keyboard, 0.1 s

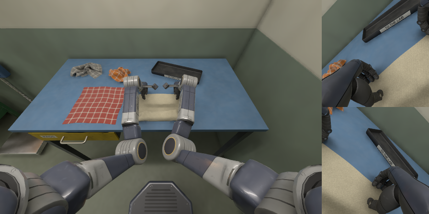R 102 582 548, -1 100 1, -8 -1 100, 32, tips 15 25 124, 21 71 125, 4 72 125, -13 72 122, -28 74 109. L -105 583 548, 0 100 2, -10 2 -99, 29, tips 16 -27 124, 21 -70 125, 4 -72 125, -12 -72 121, -28 -74 110. Base. Head 0 52. Camera 1465, 0 79 61, 100 0 0

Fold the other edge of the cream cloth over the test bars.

R> f3 w1 z2 L> f3 w1 z6
